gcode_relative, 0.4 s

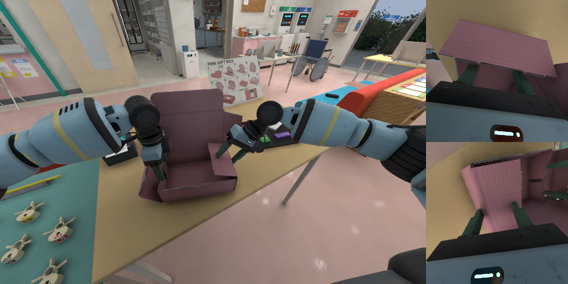R 553 -119 872, 0 59 -81, -2 81 59, 62. L 549 106 867, -2 -1 -100, 100 -1 -2, 72. Base. Head -9 41. Camera 217 -14 1253, 74 -12 -66, -16 -99 0

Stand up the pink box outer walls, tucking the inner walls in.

T1 G91 G1 X-0.1 Y7.9 Z-9.6 A-15.9 B0.0 C0.1 S62.0
T2 G91 G1 X0.0 Y0.0 Z0.0 A0.0 B0.0 C0.0 S71.8
